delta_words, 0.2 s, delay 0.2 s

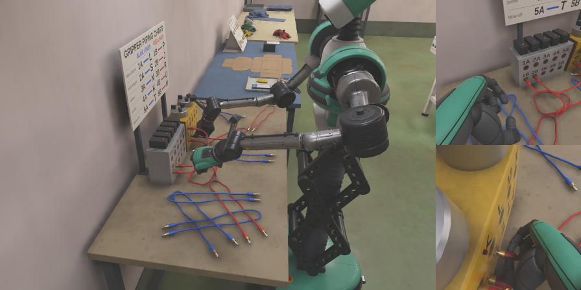R -112 780 1323, -53 82 -21, 23 38 89, 0, tips 15 35 105, 18 57 108, 6 45 63, -10 44 56, -22 42 51. L -34 636 899, 9 87 49, 98 1 -20, 13, tips 18 -27 106, 17 -67 108, 6 -43 74, -10 -40 66, -22 -39 59. Base. Camera 818, 0 53 85, 100 0 0

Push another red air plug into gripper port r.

R left 7 up 2 away 2 tipaway 0 close 1t507521487i505478485m500500500r500500500l501500500 L left 3 down 2 away 1 tipaway 0 open 1t500500500i500500500m500500500r500500500l500500500
